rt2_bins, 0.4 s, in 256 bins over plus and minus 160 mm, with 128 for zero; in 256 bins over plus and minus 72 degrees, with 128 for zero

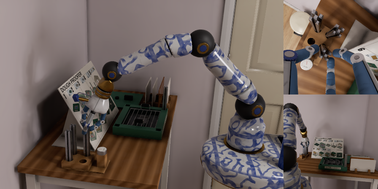R 679 86 146, 38 -3 -92, -9 -100 0, 26, tips 0 -36 146, 12 7 147, -11 7 146. Base. Camera 399 1289 767, 6 -93 -36, -100 -8 4

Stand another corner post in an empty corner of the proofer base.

0 128 128 128 128 128 128 227 128 132 128 124 125 128 131 126 128 128 128 128
